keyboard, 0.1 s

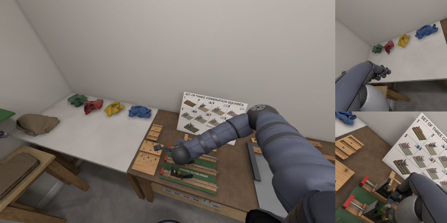R 60 623 341, -1 100 5, 25 -4 97, 0, tips 15 36 124, 16 56 126, 6 44 67, -10 41 60, -21 41 54. L -437 267 141, 0 100 0, 24 0 -97, 96, tips 15 12 123, 21 -106 124, 4 -106 125, -13 -107 122, -28 -104 102. Base. Camera 746, 0 68 74, 100 0 0

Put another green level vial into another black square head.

-
